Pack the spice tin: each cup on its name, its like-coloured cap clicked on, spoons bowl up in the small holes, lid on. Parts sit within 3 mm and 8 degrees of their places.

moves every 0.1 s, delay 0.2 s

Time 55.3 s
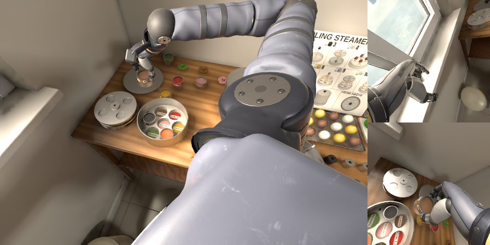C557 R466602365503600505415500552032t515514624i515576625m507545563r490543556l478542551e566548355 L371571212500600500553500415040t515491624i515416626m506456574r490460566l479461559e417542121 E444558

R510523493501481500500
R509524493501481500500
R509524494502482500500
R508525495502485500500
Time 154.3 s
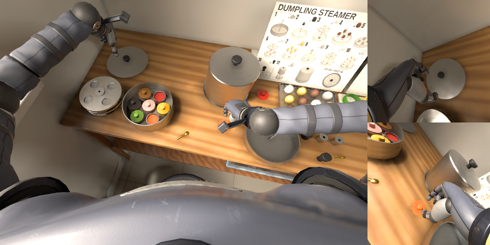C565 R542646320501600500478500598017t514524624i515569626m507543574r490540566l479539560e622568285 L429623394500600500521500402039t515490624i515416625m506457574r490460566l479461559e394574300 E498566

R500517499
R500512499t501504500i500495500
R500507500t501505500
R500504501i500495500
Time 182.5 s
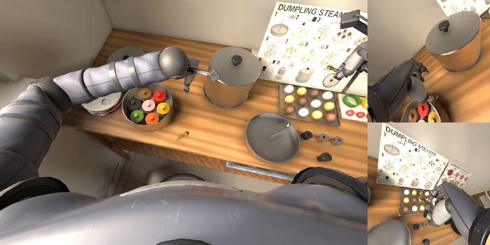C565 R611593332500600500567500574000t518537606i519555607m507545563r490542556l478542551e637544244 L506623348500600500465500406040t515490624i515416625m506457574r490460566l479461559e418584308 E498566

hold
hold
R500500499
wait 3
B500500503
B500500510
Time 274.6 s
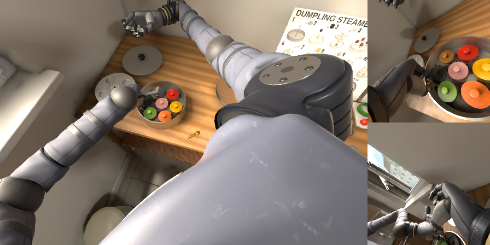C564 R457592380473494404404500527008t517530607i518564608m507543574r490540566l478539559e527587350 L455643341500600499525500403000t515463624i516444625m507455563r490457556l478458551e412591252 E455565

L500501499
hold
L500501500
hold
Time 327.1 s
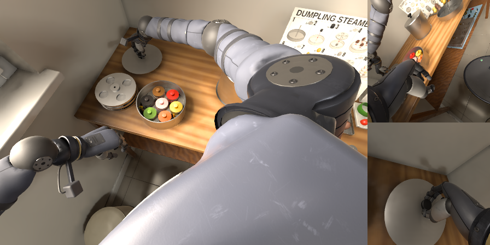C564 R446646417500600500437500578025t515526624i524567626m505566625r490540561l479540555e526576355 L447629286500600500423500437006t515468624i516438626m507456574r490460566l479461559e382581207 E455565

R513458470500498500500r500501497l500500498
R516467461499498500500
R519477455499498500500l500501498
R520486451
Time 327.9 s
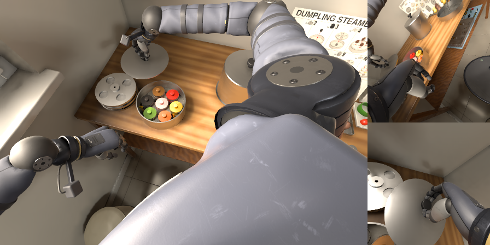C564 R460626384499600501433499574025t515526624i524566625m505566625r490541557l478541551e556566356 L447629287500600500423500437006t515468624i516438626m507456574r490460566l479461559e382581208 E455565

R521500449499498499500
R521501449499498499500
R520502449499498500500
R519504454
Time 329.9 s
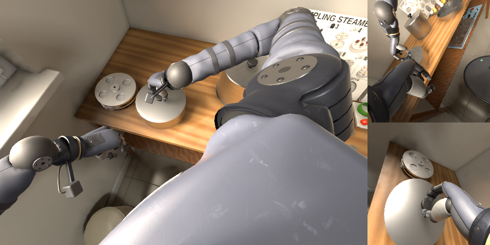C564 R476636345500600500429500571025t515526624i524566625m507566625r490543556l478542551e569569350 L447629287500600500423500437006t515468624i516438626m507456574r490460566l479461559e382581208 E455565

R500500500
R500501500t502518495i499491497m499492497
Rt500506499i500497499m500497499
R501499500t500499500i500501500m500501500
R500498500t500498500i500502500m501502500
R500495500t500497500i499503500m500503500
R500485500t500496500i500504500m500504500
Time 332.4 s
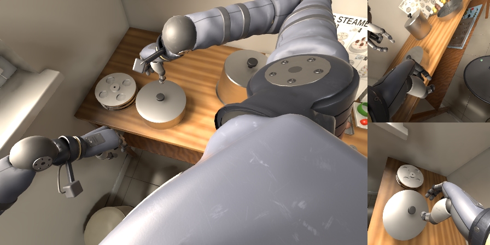C564 R476606345500600500429500571042t515518624i524575625m507575625r490540566l479539560e571559352 L447629287500600500423500437006t515468624i516438626m507456574r490460566l479461559e382581208 E455565

done
